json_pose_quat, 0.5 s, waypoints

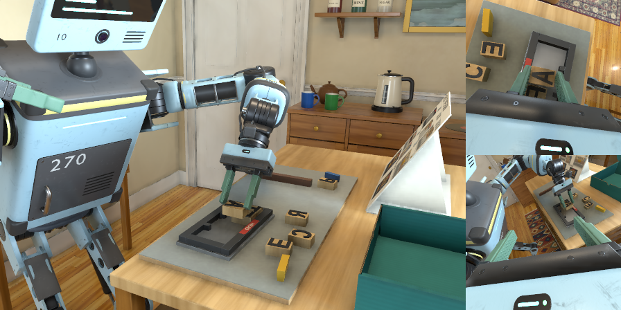R 415 -236 329, -1 91 -41, 100 -3 -9, 110. L 546 96 84, 15 -60 -79, -97 -26 1, 47. Base. Camera 1055 -506 426, -62 72 -29, 76 66 1
{"right": {"position": [0.415, -0.236, 0.329], "rotation": [0.404, -0.619, -0.567, -0.364], "gripper": 0.110}, "left": {"position": [0.546, 0.096, 0.084], "rotation": [0.201, 0.752, -0.573, 0.256], "gripper": 0.047}, "base": [0.000, 0.000, 0.000]}

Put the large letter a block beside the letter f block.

{"right": {"position": [0.415, -0.236, 0.330], "rotation": [0.404, -0.618, -0.567, -0.365]}, "left": {"position": [0.545, 0.094, 0.073], "rotation": [0.206, 0.739, -0.590, 0.251], "gripper": 0.036}}
